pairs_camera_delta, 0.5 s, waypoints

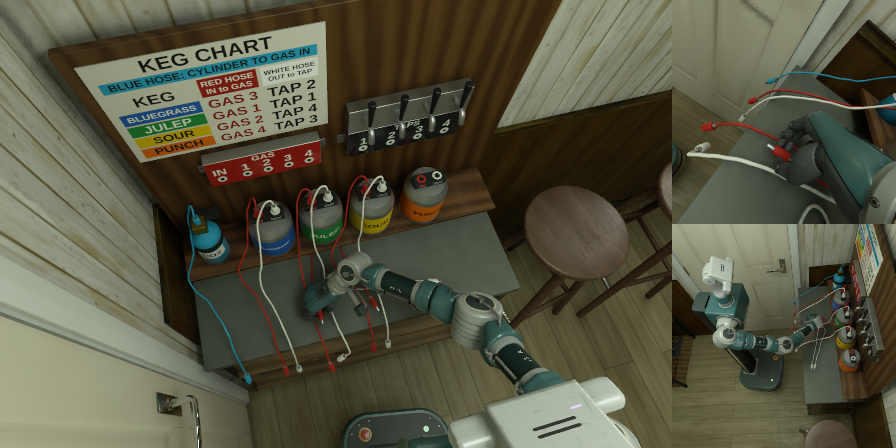R -41 254 1298, 3 53 85, -95 27 -14, 14, tips 16 35 122, 23 65 124, 6 64 123, -10 40 63, -21 39 57. Base. Camera 2057, 0 -42 -91

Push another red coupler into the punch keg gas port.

position x=+3 y=+2 z=+3 rotation rx=-0.1 ry=+0.4 rz=-0.1 grip=+7 thumb thumb_x=-1 thumb_y=-4 thumb_z=+2 index index_x=+1 index_y=-1 index_z=+1 middle middle_x=+0 middle_y=-1 middle_z=+2 ring ring_x=+0 ring_y=+0 ring_z=+2 little little_x=+0 little_y=+0 little_z=+2 | base forward=+0 left=+0 turn_left=+0.0
